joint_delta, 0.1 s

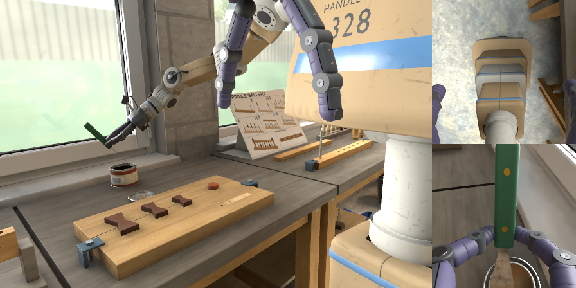R joints 136 117 -135 55 -38 29 134, 282 -772 151, 83 -9 -55, -9 -100 3, 15, tips 0 -16 145, 0 16 146. L joints 121 -13 -90 90 -82 29 -75, 283 -27 316, 0 0 -100, 0 -100 0, 126, tips 0 75 146, 0 -74 147. Torso joints 533. Base. Camera 480 198 338, -51 -83 -22, -85 53 -4

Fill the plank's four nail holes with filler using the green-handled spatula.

R574523498518531379559485t500523488i500466480 B500500500
